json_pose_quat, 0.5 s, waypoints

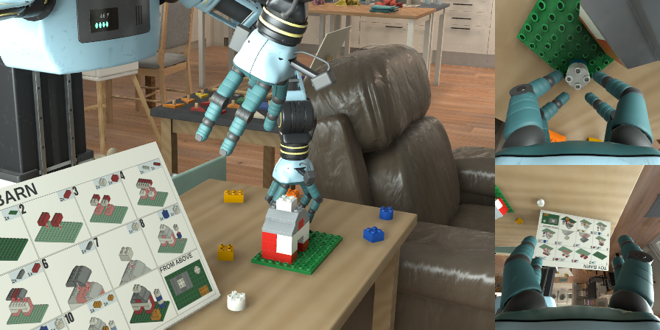R 531 -235 381, -39 -4 -92, 10 -99 0, 112, tips 19 -66 131, 19 66 131, -19 66 131, -19 -66 131. L 345 285 43, 0 1 -100, -62 -78 -1, 41, tips 18 29 131, 19 -28 131, -19 -20 129, -19 20 129. Base. Camera 1029 -1032 626, -50 81 -30, 85 52 1
{"right": {"position": [0.531, -0.235, 0.381], "rotation": [0.008, 0.978, 0.052, -0.200], "gripper": 0.112, "thumb": [0.019, -0.066, 0.131], "index": [0.019, 0.066, 0.131], "middle": [-0.019, 0.066, 0.131], "ring": [-0.019, -0.066, 0.131]}, "left": {"position": [0.345, 0.285, 0.043], "rotation": [0.004, -0.944, 0.331, -0.001], "gripper": 0.041, "thumb": [0.018, 0.029, 0.131], "index": [0.019, -0.028, 0.131], "middle": [-0.019, -0.020, 0.129], "ring": [-0.019, 0.020, 0.129]}, "base": [0.000, 0.000, 0.000]}

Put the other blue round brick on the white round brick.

{"left": {"position": [0.349, 0.291, 0.097], "rotation": [0.003, -0.943, 0.333, 0.000], "gripper": 0.050, "thumb": [0.018, 0.033, 0.131], "index": [0.019, -0.033, 0.131], "middle": [-0.019, -0.033, 0.131], "ring": [-0.019, 0.032, 0.131]}}
